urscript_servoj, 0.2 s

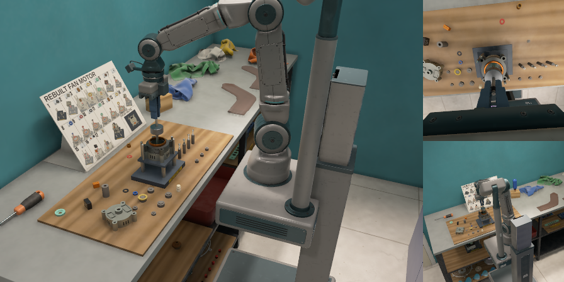R joints -15 2 0 114 0 64 16, 430 97 237, -1 0 -100, -3 -100 0, 8. Torso joints 453. Base. Camera -165 1176 827, 30 -82 -49, -93 -36 2
servoj([-0.2557, 0.0408, 0.0012, 1.9878, -0.0004, 1.1221, 0.2830])
rq_move(238)
set_torso([0.453])
set_base([0.000, 0.000, 0.0000])

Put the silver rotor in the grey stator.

servoj([-0.2557, 0.0555, 0.0025, 2.0216, -0.0005, 1.0750, 0.2841])
rq_move(255)
set_base([0.000, 0.000, -0.0005])
